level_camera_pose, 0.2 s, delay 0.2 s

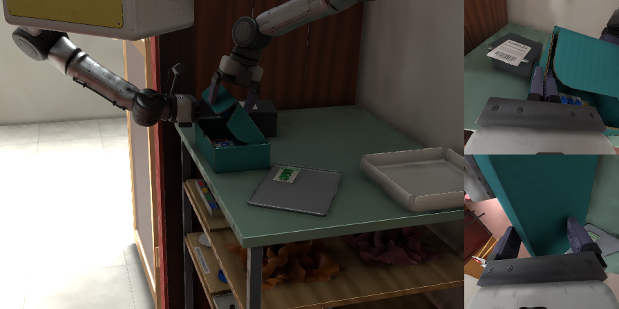R 0 419 1388, -29 95 -7, 93 30 23, 84. L -46 465 1488, 95 10 31, 32 -5 -95, 2. Base. Camera 563, 0 37 93, 100 -1 0
R500605597471595493593530523084 L489616622595510531532495405002 B500500500

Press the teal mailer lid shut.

R501607597465593492591536522083 L488616622595510530531493405020
